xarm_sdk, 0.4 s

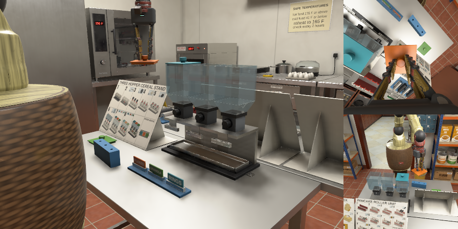R 685 108 406, 2 3 -100, -45 89 2, 26. Base. Camera -208 -598 435, 81 53 -24, 54 -84 -2
arm.set_servo_cartesian([685.0, 107.9, 406.3, 178.8, 2.0, -153.3])
arm.set_gripper_position(166)
base.move(0.0, 0.0, 0.0)

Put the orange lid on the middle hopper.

arm.set_servo_cartesian([692.6, 18.4, 450.2, 178.3, 2.0, -167.0])
arm.set_gripper_position(109)
base.move(0.0, -0.1, 0.0)
